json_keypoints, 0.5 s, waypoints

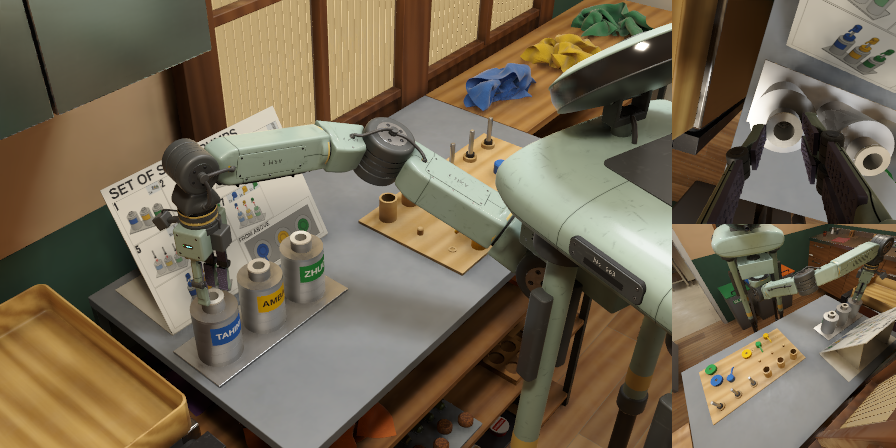R 503 529 159, 0 0 -100, 61 -79 0, 37. Base. Camera -486 831 1042, 70 -39 -60, -50 -86 -3
{"arm": {"points": [503.0, 529.1, 278.9, 485.7, 551.3, 158.8, 520.3, 506.5, 158.9]}, "base": [0.0, 0.0, 0.000]}

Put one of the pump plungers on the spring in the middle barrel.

{"arm": {"points": [511.6, 503.8, 295.7, 494.4, 525.9, 175.6, 529.0, 481.2, 175.7]}, "base": [-0.2, -0.1, 0.000]}
